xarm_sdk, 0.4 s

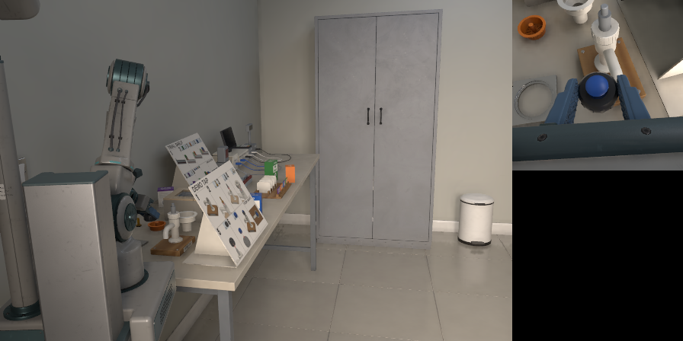R 550 14 153, 69 -34 -64, -45 -90 0, 43. Base. Camera -1038 -361 654, 97 1 -22, 0 -100 -4
arm.set_servo_cartesian([549.9, 14.3, 152.9, -179.7, -50.0, -26.7])
arm.set_gripper_position(329)
base.move(0.0, 0.0, 0.0)

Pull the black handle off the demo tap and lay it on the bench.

arm.set_servo_cartesian([517.9, 35.2, 68.8, -180.5, -50.1, -29.1])
arm.set_gripper_position(232)
base.move(-0.1, 0.0, 0.0)
